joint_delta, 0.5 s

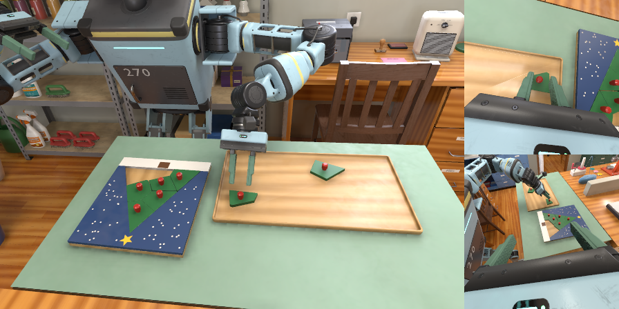R joints 94 40 -18 121 -73 87 -10, 412 -129 343, 15 85 -51, 99 -10 13, 110. L joints 125 74 -106 117 -123 52 52, 562 368 69, 64 -5 -77, -7 -100 1, 32. Torso joints 396. Base. Camera 1134 442 593, -78 -13 -61, -13 99 -4

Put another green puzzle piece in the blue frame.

R502500500500500500501500 L496498499500490501512500 B500500500
